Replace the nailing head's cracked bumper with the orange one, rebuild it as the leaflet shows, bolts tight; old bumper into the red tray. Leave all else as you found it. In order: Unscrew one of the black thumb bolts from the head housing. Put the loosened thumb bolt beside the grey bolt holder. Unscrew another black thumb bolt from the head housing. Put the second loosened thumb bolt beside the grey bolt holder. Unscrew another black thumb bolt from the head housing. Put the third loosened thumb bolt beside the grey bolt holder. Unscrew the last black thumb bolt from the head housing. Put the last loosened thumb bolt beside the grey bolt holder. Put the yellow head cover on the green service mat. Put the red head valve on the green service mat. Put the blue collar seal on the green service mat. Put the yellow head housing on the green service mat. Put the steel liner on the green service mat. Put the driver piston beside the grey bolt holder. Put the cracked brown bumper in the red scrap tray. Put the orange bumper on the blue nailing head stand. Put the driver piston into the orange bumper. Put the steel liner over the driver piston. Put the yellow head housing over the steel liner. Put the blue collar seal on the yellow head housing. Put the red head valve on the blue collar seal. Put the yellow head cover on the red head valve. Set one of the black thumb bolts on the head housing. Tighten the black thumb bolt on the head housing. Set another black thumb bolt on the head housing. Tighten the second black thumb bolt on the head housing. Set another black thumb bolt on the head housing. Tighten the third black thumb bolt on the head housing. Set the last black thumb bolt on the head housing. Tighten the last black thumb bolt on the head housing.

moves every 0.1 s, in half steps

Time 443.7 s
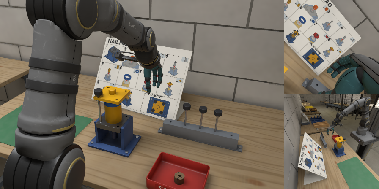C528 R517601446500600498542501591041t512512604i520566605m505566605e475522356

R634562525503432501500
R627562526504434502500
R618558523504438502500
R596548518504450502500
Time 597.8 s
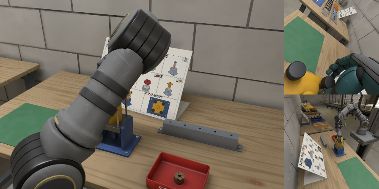C528 R475600452502600500421501561031t513517605i520561606m505561606e504536360

R506498501499354503500
R504502500498356504500
R503504498497370502500
R503504498497390502500
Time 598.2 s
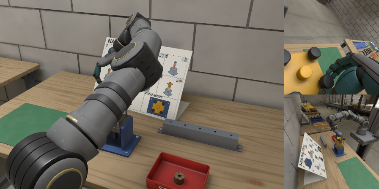C528 R476599453500600501401501483031t513517605i520561606m505561606e503555379

R502502496497428499500
R502502496496462500500
R502500496497488499500
hold
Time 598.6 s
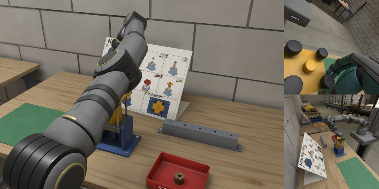C528 R476600452500600500408500460031t513517605i520561606m505561606e492563388

hold
Rt500503500i500497500m500498500
R502500499500504500500t500507500i500494500m500494500
R502500499500508500500i500494500
R501500497500516500500t500506500i500493500m500494500
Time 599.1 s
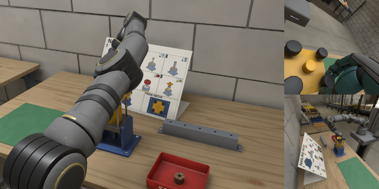C528 R476600452500600500407500462023t513521605i520557606m505557606e493562388

R502498499498538501500t500506499i499496499m500497499
R502498499500562500500t502519494i498491497m500492496e572462441
R502498499500590500500t504530488i497487495m499487494
R502498499501610502500t505532485i497484494m499485493
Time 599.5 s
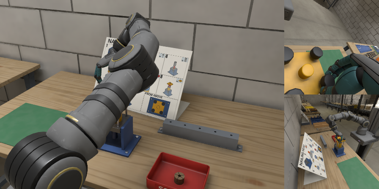C528 R476600452501600500400501493020t512523605i520556606m505556605e503556379

R499498498501622502500t505532485i498482493m499484493
R499498498501626502500
R499498498501628502500
R499498498501628502500i496484494
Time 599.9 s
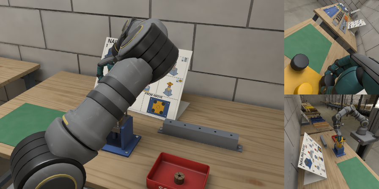C528 R476600452501600500421501561019t512523604i522554605m505555605e507540362

R499500498500628500500
R499502498500626500500
R500502500500622500500
R500500500502616499500
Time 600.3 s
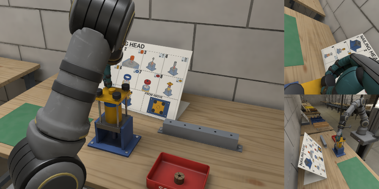C528 R476600452500600499484501599019t511523604i520555605m505555605e487524355

R500498500502614499500
R500498500502614499500
R500498500502608499500
R501498502503598498500
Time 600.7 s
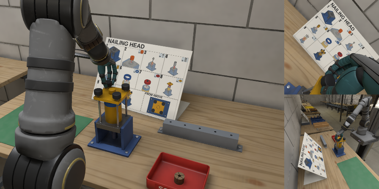C528 R476600452499600499549501587019t511524604i520555605m505555605e471521356

R501498502502582496500
R501498502501566497500
R501498502499556498500
R503498501500552500500t508532486i497483494e495520534
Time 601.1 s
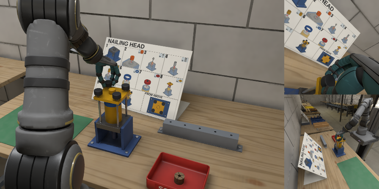C528 R476600452500600500581500559019t509524604i520555605m505555605e468524362

R502498499500550500500
R502498499500550500500
R502498499500544500500t511532486
R503498498500534500500
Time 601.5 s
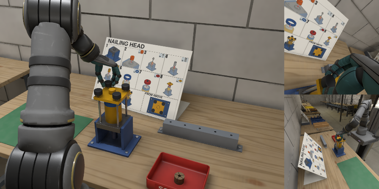C528 R476600452500600500594500533019t507524604i520554605m505556605e467528368

R503498498500524500500t513532485
R502498499500490500500
hold
Rt515533485m499483492
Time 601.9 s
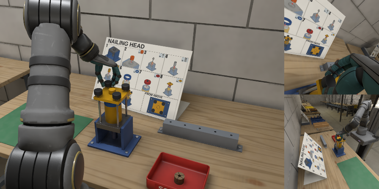C528 R476600453500600500596500530019t508523604i520554605m505556605e466528368

hold
R502498499
Rt507518495i499492498m499491497
R502498499500500500500t499500500i500499500m499500500
Rt500499500i500501500m500501500
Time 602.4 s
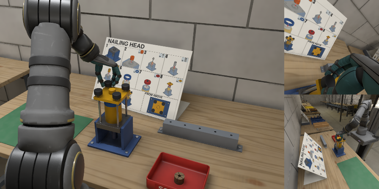C528 R476600452500600500594500534022t508522605i521555606m505557606e467528368

Rt500499500i499502500m500502500
Rt501499500i499502500m500502500
Rt501498500i500502500m500502500
R502494499t502492500i500508500m500507500
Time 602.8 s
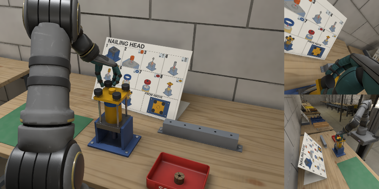C528 R476600452500600500594500534026t509520604i520558606m505559606e467528368

R502486499t503494500m500505500
R502474499t503496500i500505500
R502464499
R502466499i500499500
